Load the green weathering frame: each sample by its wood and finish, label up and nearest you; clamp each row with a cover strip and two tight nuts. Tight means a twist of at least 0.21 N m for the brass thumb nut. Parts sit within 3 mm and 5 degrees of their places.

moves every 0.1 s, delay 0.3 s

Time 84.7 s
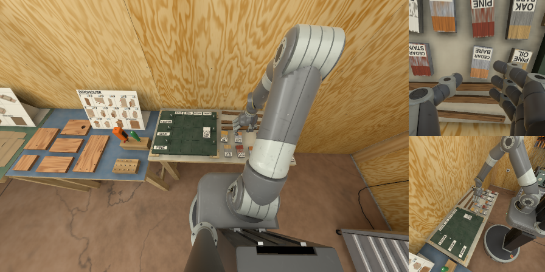C560 R572697374499600500400499505054t500461676i530538678m500538678r470537678e558544324

R550504495
R543509497
R531515498
R518517499
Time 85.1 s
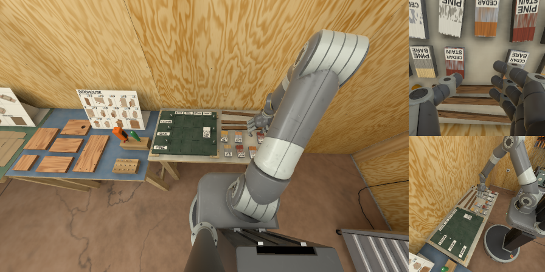C560 R595697372499600500400499505054t500461676i530538678m500538678r470537678e570547322

R507514499
R501508500
R499503500
hold
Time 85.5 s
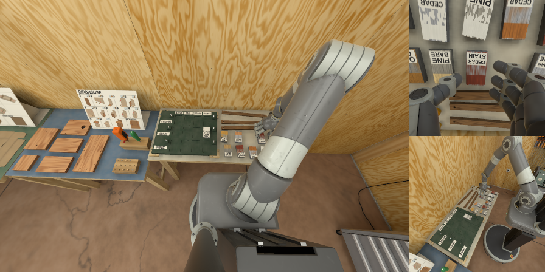C560 R605704371499600500400499505054t500461676i530538678m500538678r470537678e577552324

hold
hold
R500504500
R500509500
R500514500
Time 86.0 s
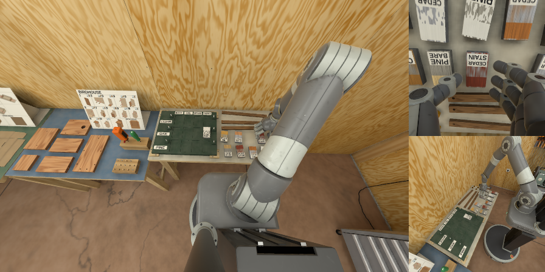C560 R604705371500600500400500505054t500461676i530538678m500538678r470537678e577553325

R500516500
R500515500
R500513500
R500509500
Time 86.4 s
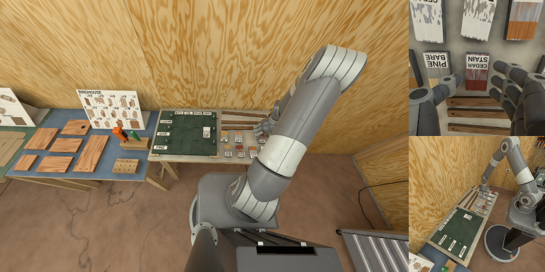C560 R604711371500600500400500505054t500461676i530538678m500538678r470537678e578556328

R500506500
hold
hold
hold
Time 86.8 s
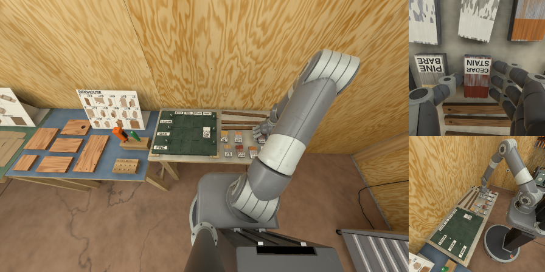C560 R604715371500600500400500505054t500461676i530538678m500538678r470537678e580559330

Rt500504500i500496500m500496500r500496500
Rr500495500
Rt500504500i500495500m500495500
Rt500504500i500499500m500499500r500499500
Rt500513497i500494499m500494499r500494499
Rt500523493i500490497m500490497r500489497
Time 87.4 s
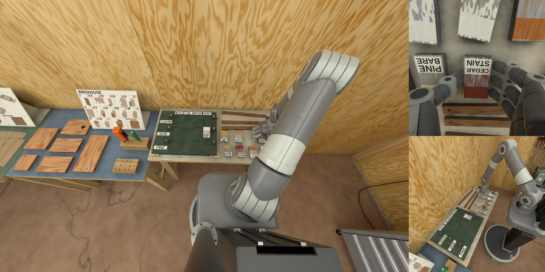C560 R605715371500600500400500505048t500463676i530535678m500534678r470534678e580559330

Rt500523492i500488497m500488497r500488497
R500496500t500521493i500488497m500487497r500487497
R500491500t500519495i500489498m500488498r500488498
R500483499t500517495m500489498r500489498
R498476500t500517496i500490498m500490498
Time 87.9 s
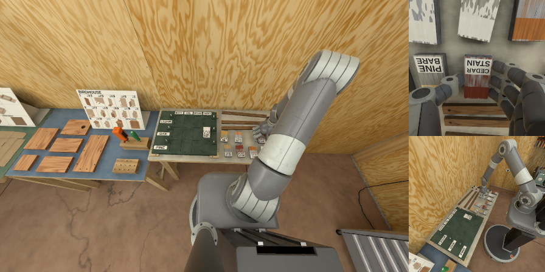C560 R604715371500600500400500505044t500466675i530534678m500534678r470533678e580559329

R490469503t500516496r500490498
R480466506t500515496i500491498m500491498r500491498
R467474510t500514496i500492498e471483496
R456486514m500492498r500492498
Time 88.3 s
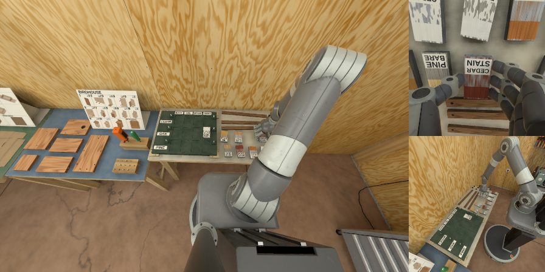C560 R604706371500600500400500505045t500466675i530534678m500533678r470533678e576552325

R451495516t500513497i500492499
R450499515i500493499
R451500515
R451500516
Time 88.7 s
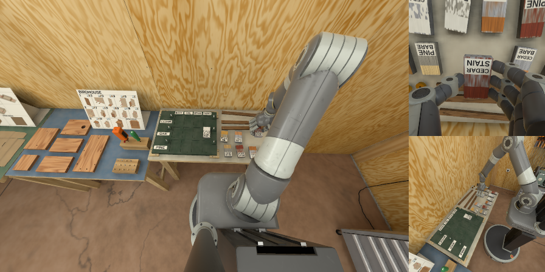C560 R585696377500600500400500505045t500465675i530534678m500533678r470533678e563546324

R450500516m500493499
R450500515t500513497
R451500515r500493499
R451500516
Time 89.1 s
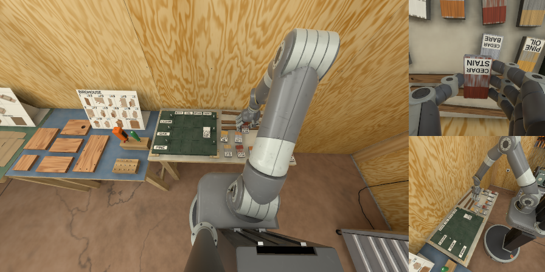C560 R564696384500600500400500505045t500465676i530534678m500533678r470533678e551547328

R451500516e470505507
R451499515
R450500515t500511497
R451500515
